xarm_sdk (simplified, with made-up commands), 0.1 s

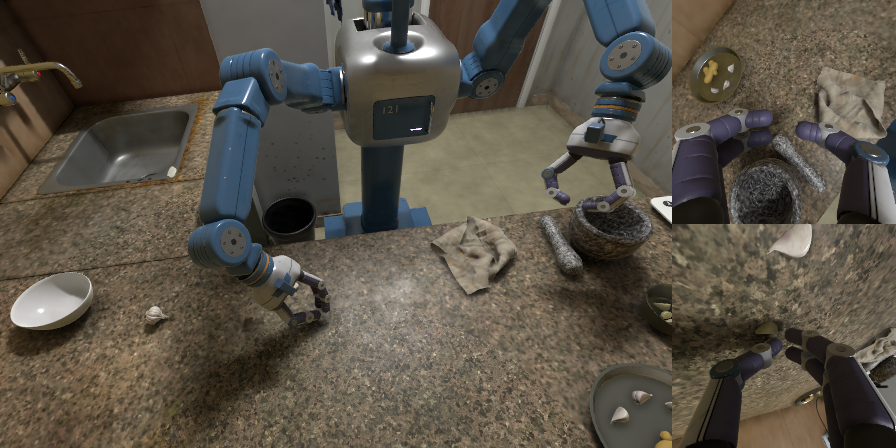R 656 -259 28, 5 53 -85, -72 61 34, 2, tips 0 -10 145, 12 9 147, -12 9 147. L 601 200 173, 49 -32 -81, -78 -58 -24, 22, tips 0 20 129, 12 -19 131, -12 -19 131. Camera 993 -210 618, -68 0 -73, 8 99 -7
right.set_servo_cartesian([656.0, -258.9, 28.2, 158.0, 24.1, -139.5])
right.set_gripper_position(15)
right.move_thumb(0.0, -10.5, 145.5)
right.move_index(11.5, 9.1, 146.9)
right.move_middle(-11.5, 8.6, 146.6)
left.set_servo_cartesian([600.9, 199.8, 173.0, -163.2, -32.4, -62.3])
left.set_gripper_position(151)
left.move_thumb(0.0, 20.4, 129.3)
left.move_index(11.5, -19.0, 130.6)
left.move_middle(-11.5, -19.1, 130.8)

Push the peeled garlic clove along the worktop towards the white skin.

right.set_servo_cartesian([655.1, -258.6, 48.6, 158.0, 24.2, -139.5])
right.set_gripper_position(278)
right.move_thumb(0.0, -30.0, 145.5)
right.move_index(11.5, 30.2, 146.5)
right.move_middle(-11.5, 30.0, 146.6)
left.set_gripper_position(153)
left.move_thumb(0.0, 20.9, 129.1)
left.move_index(11.5, -19.1, 130.6)
left.move_middle(-11.5, -19.8, 130.9)
